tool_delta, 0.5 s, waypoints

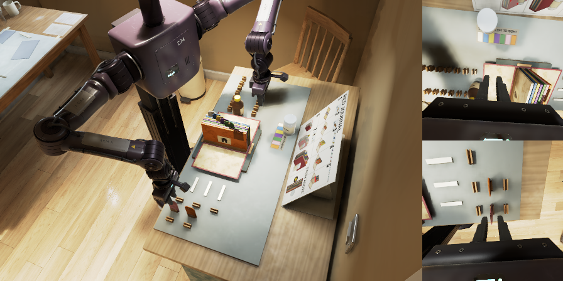R -258 1060 564, 0 100 0, -36 0 -93, 20. L 105 987 955, 0 100 0, -37 0 -93, 14. Base. Camera 1185, -8 79 61, 99 10 0

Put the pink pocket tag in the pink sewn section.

R500495534499501501500 L500500500 B500500500
